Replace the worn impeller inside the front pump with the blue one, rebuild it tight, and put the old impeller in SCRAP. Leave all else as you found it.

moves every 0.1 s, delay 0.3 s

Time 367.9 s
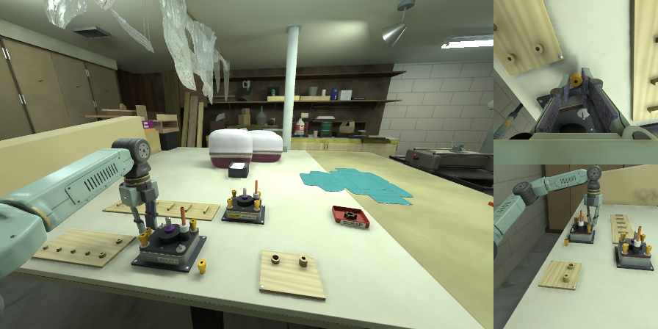C516 R417587358500600500544500590018e417550271

R500500500
hold
hold
hold
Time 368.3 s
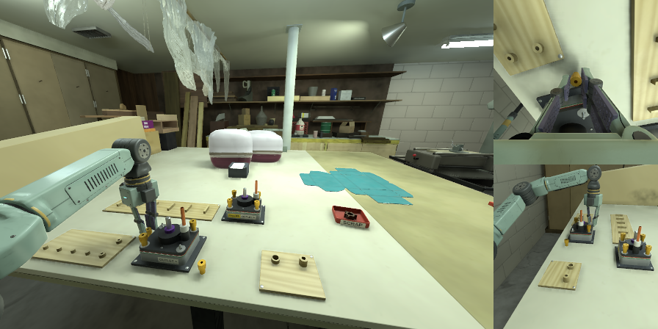C516 R417587358500600500544500590018e417550271

hold
R500490500
R500480500
R500472500
R501468500501499500500
R503471499500496500500
R505476499500492500500
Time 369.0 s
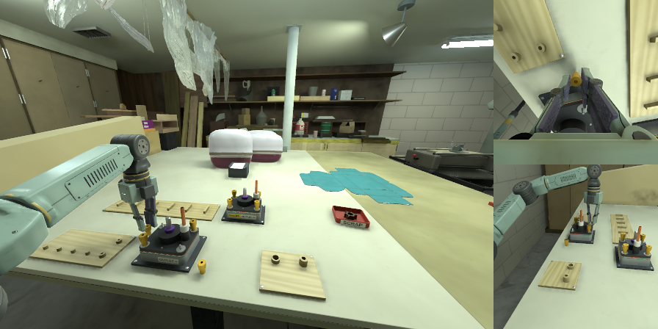C516 R417583358500600500543500590018e419548272

R507486499500484500500
R508493498500474500500
R511497497500465500500e501497497
R514499497500460500500e499500497
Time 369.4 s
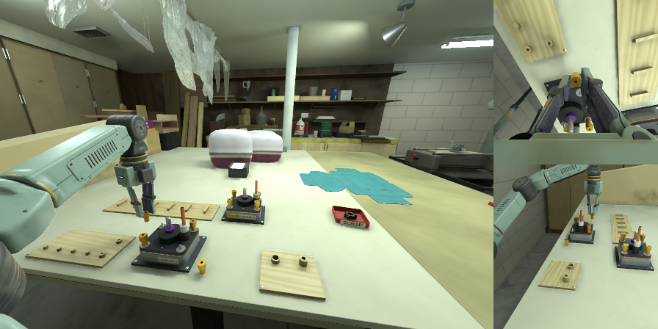C516 R418570358500600500538500593018e423543274

R516501497500455499500e498500497
R517500496500453499500e499498497
R515500496499456499500e499500498
R512501497499461500500e499500499
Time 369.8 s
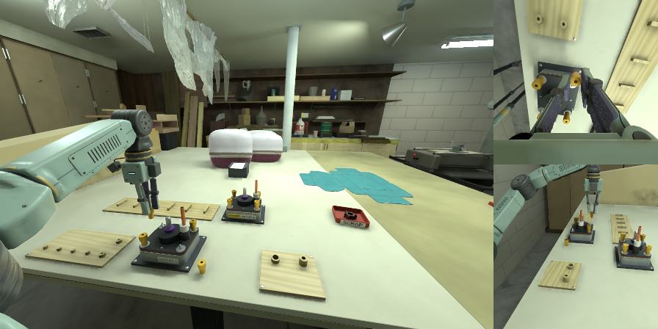C516 R423568357500600500489499599018e424541273

R508502499500471500500e499500499
R506502499500483500500e499501498
R504505499500492499500
R503507499
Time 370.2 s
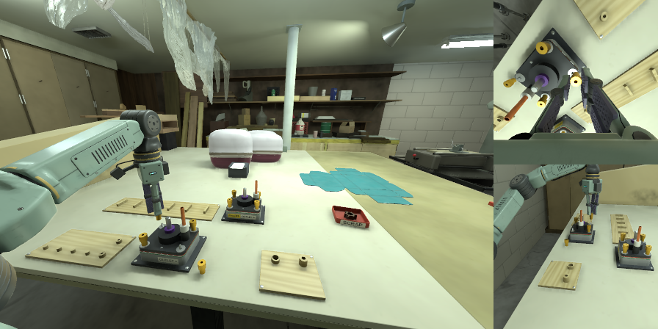C516 R430569355500600500431500572018e424541272

R501505500
hold
hold
hold
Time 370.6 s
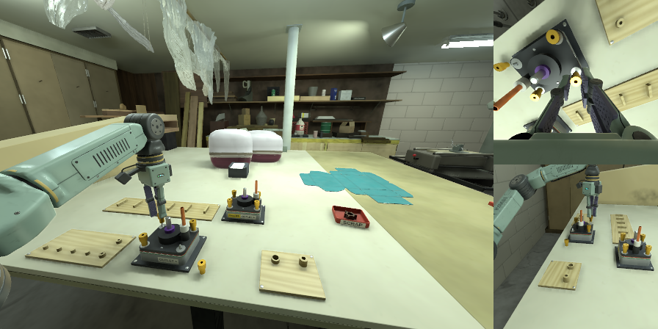C516 R432571355500600500420500560018e423541271

R499501500
R498503500
R499504500
R500504500
R500505500
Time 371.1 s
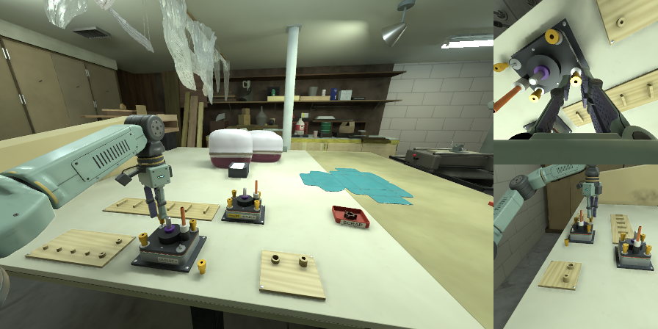C516 R431571355501600500420500560018e423542271

R500505500
hold
hold
R500502500500522500500
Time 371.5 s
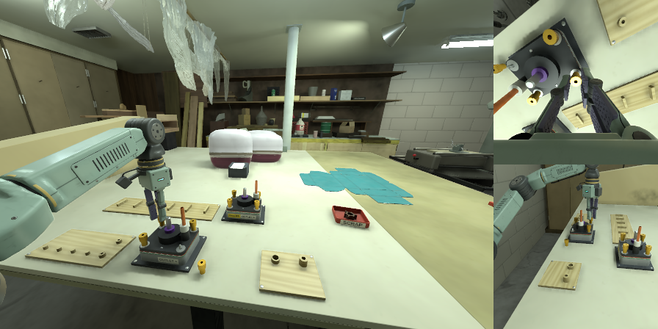C516 R431573355500600500420500560018e422542270

R501502500500544500500
R501502500500552500500
R501502500500553500500
R501502500500553500500
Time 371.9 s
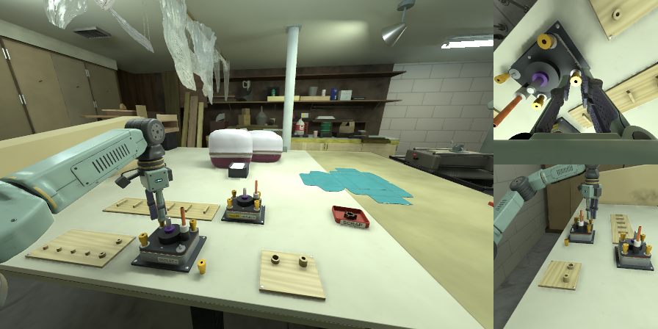C516 R431573355500600500436500577018e421543271

R501502499500554500500
R501501499500553500500
R501501499500552500500
R501501499499554499500
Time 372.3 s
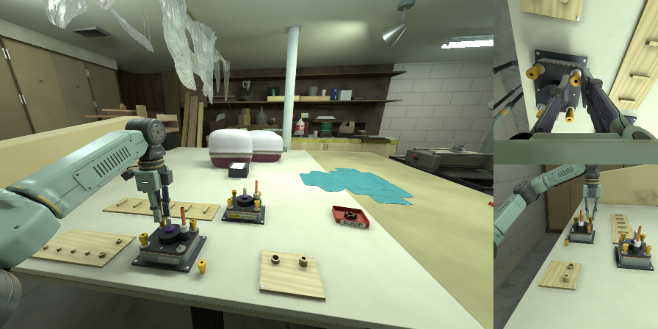C516 R431574355500600500510500599018e419548273

R501501499499554499500
R501501499500553500500e499504502
R500501499500553500500e500499500
R500501499499554500500e500500500
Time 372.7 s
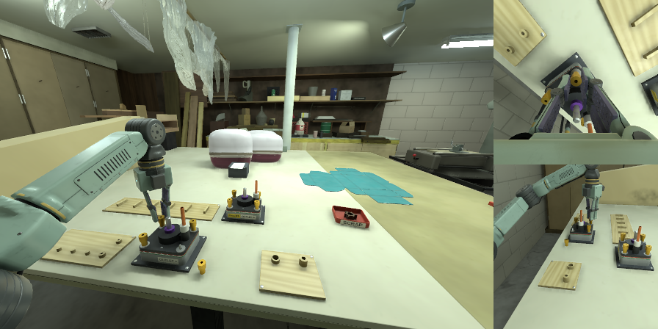C516 R431574355500600500578500562018e418553275

R500501499499554500500e500500500
R500501499499553500500e500500500
R500501499500553500500e499501499
R500501499500552500500e499502500
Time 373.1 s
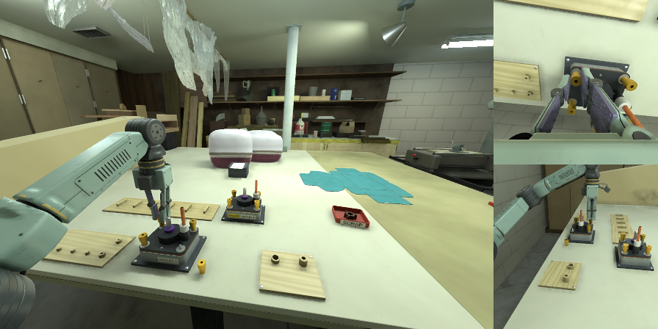C516 R431574355500600501599500487018e418553276

R500501499499553500500e500500500
R500501499499553500500e501498500
R500501499500553500500
R500501499500552500500e500500501
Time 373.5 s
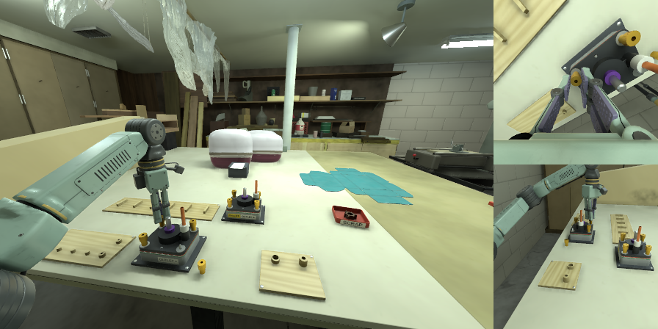C516 R431574355500600501560500420018e417554276

R500501499500553500500e500499499
R500501499500552500500e500500500
R500501500500552501500e500500501
R500501500500553501500e500500500
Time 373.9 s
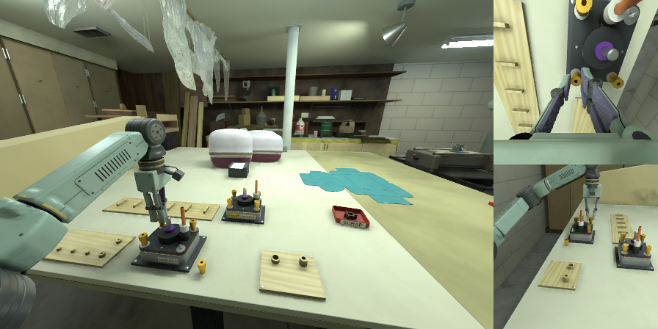C516 R432574355500600501484501401018e418554276

R500501500500552500500e500500500
R500501500499552500500e500500500
R500501500500548500500e500500500
R500501500500530500500
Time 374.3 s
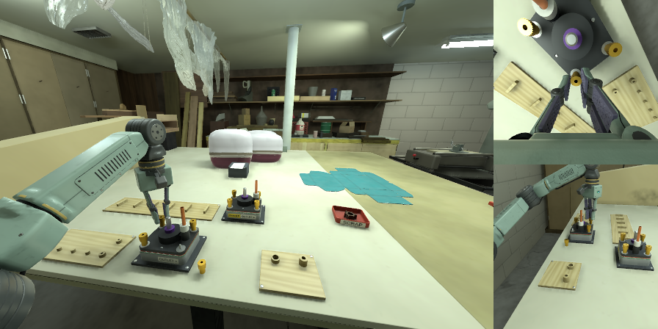C516 R432573355500600501418500443018e418553276

hold
hold
R500501500500500500500
hold
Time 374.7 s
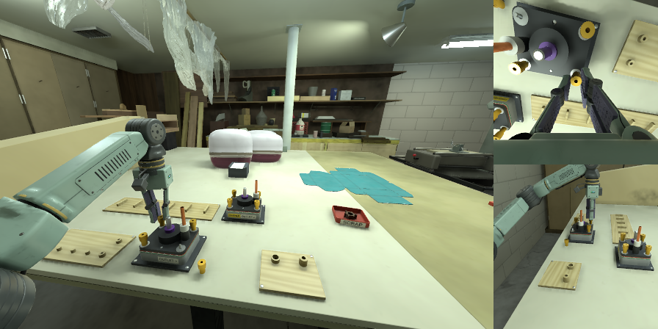C516 R432573355500600500400500496018e418553276

R500501500500499500510
R500501500500498500505
R500501500500494500500
R500500500500476500500
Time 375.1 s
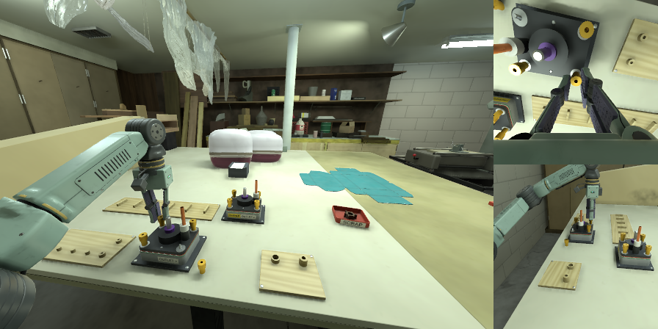C516 R432573355500600500400500496018e418553276

R500499500500456500500
R500499500500447500500
R500499500500447500500
R500500500500447500500
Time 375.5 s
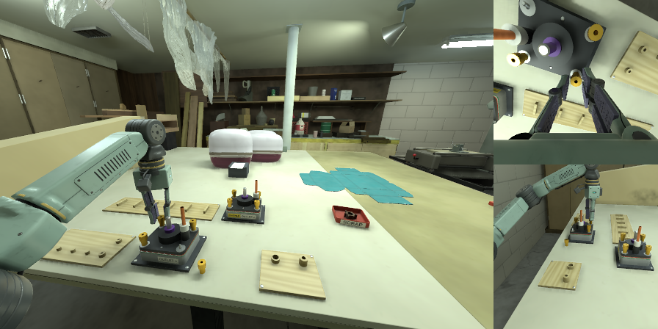C516 R432574355500600500405500470023e418553275

R500500500500446500500
R500500500500445500500e506485493
R500500500500446500500
R500499500500447500500e501497498
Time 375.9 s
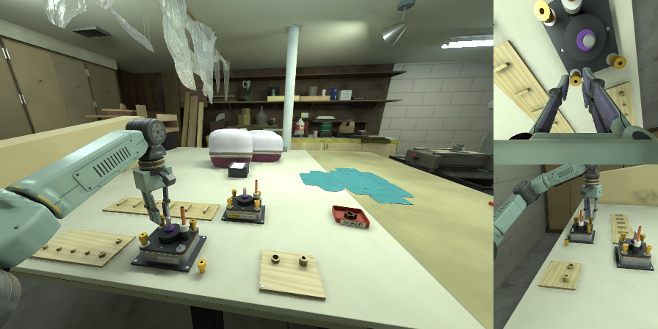C516 R432574355500600500456500410023e419548273

R500500500500446500500e499501500
R500501500500445500500e498503500
R500500500500447500500e500501500
R500500500500447500500e499502500
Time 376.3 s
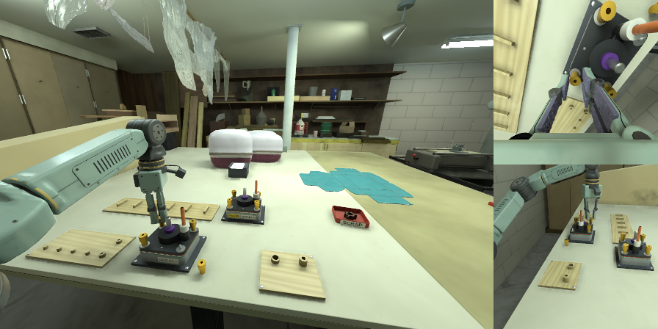C516 R432574355500600500536500407023e421544271

R500500500500446500500
R500500500500446500500e500500500
R500499500500446500500
R500500500500446500500e499503501
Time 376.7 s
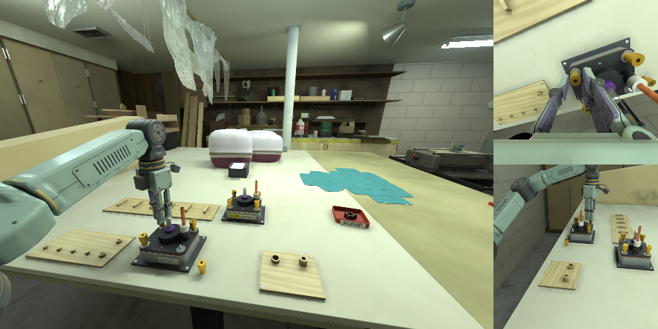C516 R432574355500600500593500463023e421545271

R500499500500447500500
R500500500500445500500e499501500
R500500500500446500500e499501500
R500501500500447500500e499502500
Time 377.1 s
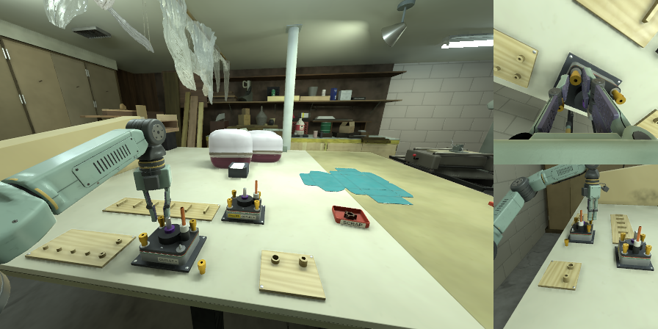C516 R432574355500600500591500542023e421544271

R500500500500446500500e500501500
R500500500500446500500e501498499
R500500500500447500500e500500500
R500499500500447500500e500500500
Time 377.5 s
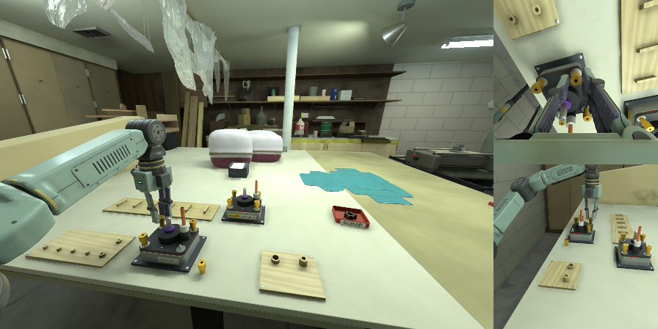C516 R432574355500600500530500595023e421544271

R500500500500446500500e500501501
R500500500500445500500
R500500500500449500491
R500499500500468500500
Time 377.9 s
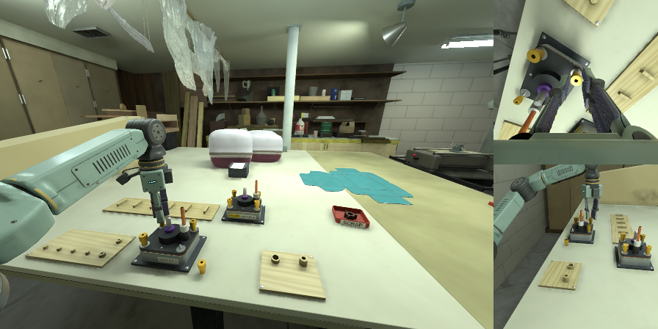C516 R432574355500600500451500587023e421544271

R500500500500490500500
R500500499500519499500
R500500499500543500500e492514505
R500500499500553500494
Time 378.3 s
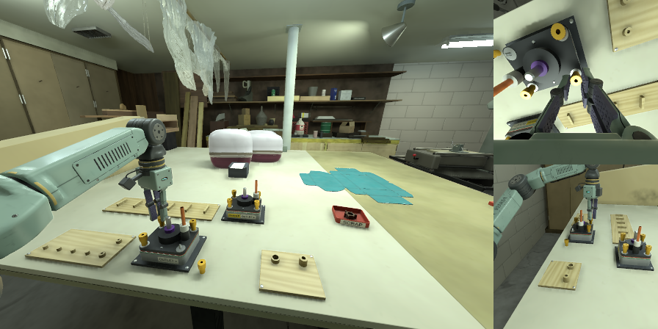C516 R432573355500600500411499545018e423541270

R500500499500556500500
R500500499500555500500
R500500499500555500500
R500500499500554500500
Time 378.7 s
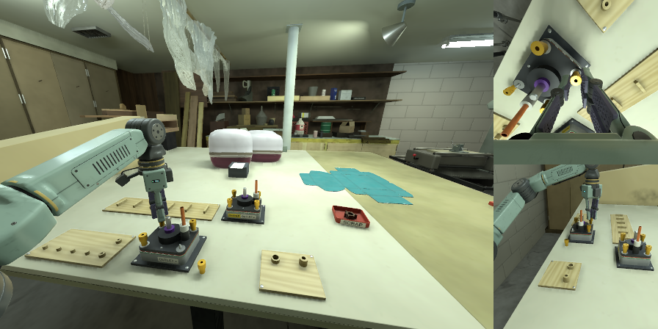C516 R432573355500600500453500588018e420545271

R500500499500555500500
R500500499500554500500
R500500499500554500500
R500501500500554500500e499503502
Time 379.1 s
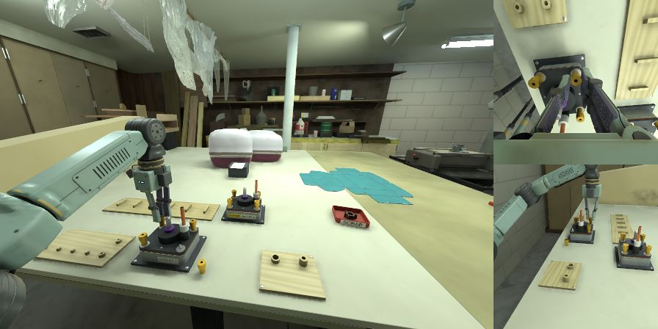C516 R431573355500600501534500594018e418550274

R500501500500554500500e500499500
R500500500500555500500e500499500
R500500500500554500500e500500500
R500500500500555500500e500500500
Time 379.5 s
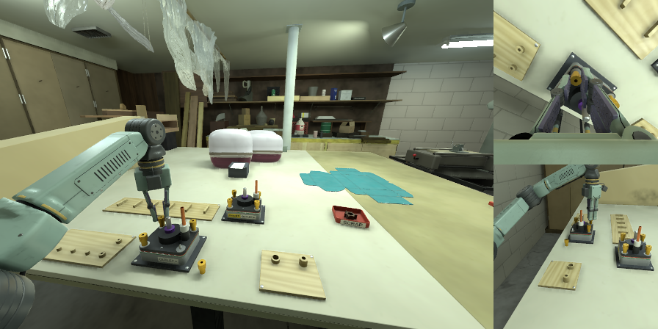C516 R431574355500600501592500538018e417554276

R500501500500554500500e500500500
R500501500500554501500e500500500
R500501500500555501500e500500500
R500500500500555500500e500500500
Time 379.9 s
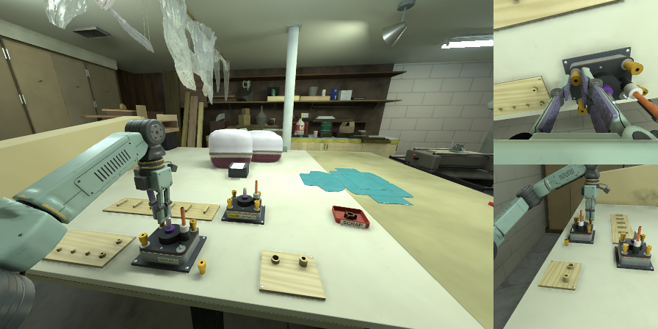C516 R431574355500600500591500458018e417554276

R500500500500555500500e500500500
R501500500500555500500e500501500
R501500500500554500500e500500500
R501501500500555500500e500500500
